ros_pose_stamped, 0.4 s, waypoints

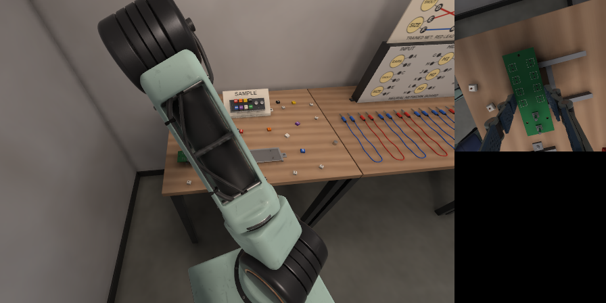R 518 48 47, 0 1 -100, 97 -23 0, 57. Base. Camera -7 109 665, 60 -22 -77, -34 -94 0
pose: {position: {x: 0.5184, y: 0.0480, z: 0.0473}, orientation: {x: -0.786, y: -0.619, z: -0.003, w: 0.003}}
gripper: {position: 0.0568}
base: {forward: 0.0000, left: 0.0000, turn_left: 0.000}

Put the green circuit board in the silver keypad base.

pose: {position: {x: 0.4893, y: -0.0390, z: 0.0736}, orientation: {x: -0.786, y: -0.619, z: -0.003, w: 0.002}}
gripper: {position: 0.0483}
